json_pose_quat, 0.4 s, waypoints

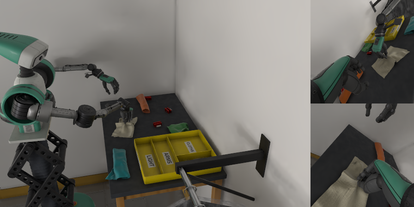R 508 178 47, 1 3 -100, 21 98 3, 0, tips 15 37 124, 23 48 125, 4 47 124, -13 47 121, -27 49 109. L 445 356 184, 21 -14 -97, -80 54 -26, 34, tips 15 -22 124, 21 -71 125, 4 -72 125, -13 -72 122, -28 -74 109. Base. Camera 407 -1528 1069, 16 87 -47, 98 -19 -3
{"right": {"position": [0.508, 0.178, 0.047], "rotation": [0.001, 0.107, 0.994, 0.013], "gripper": 0.000, "thumb": [0.015, 0.037, 0.124], "index": [0.023, 0.048, 0.125], "middle": [0.004, 0.047, 0.124], "ring": [-0.013, 0.047, 0.121], "little": [-0.027, 0.049, 0.109]}, "left": {"position": [0.445, 0.356, 0.184], "rotation": [0.062, -0.466, 0.876, -0.114], "gripper": 0.034, "thumb": [0.015, -0.022, 0.124], "index": [0.021, -0.071, 0.125], "middle": [0.004, -0.072, 0.125], "ring": [-0.013, -0.072, 0.122], "little": [-0.028, -0.074, 0.109]}, "base": [0.000, 0.000, 0.000]}

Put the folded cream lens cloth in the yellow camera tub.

{"right": {"position": [0.509, 0.178, 0.097], "rotation": [-0.001, 0.115, 0.993, 0.017], "thumb": [0.017, 0.054, 0.117], "index": [0.020, 0.037, 0.120], "middle": [0.004, 0.045, 0.123], "ring": [-0.012, 0.048, 0.121]}, "left": {"gripper": 0.035, "thumb": [0.015, -0.021, 0.125], "index": [0.021, -0.071, 0.126], "ring": [-0.013, -0.071, 0.122], "little": [-0.028, -0.073, 0.109]}}
